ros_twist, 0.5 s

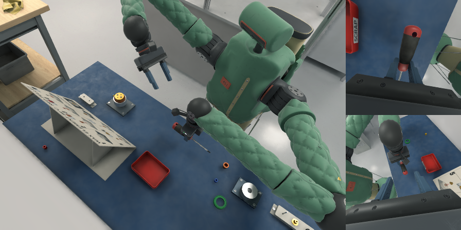R 547 -122 297, -1 71 -70, 100 1 0, 58. L 528 48 80, 1 -4 -100, -99 -17 0, 27. Base. Camera 936 282 900, -43 -36 -82, -73 68 8

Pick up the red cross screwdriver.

right_twist: {linear: {x: 0.000, y: 0.001, z: 0.000}, angular: {x: 0.00, y: 0.00, z: 0.00}}
right_gripper: {position: 0.058}
left_twist: {linear: {x: 0.024, y: -0.098, z: 0.173}, angular: {x: -0.90, y: -0.07, z: -0.21}}
left_gripper: {position: 0.000}
cmd_vel: {linear: {x: 0.000, y: 0.000}, angular: {z: 0.000}}
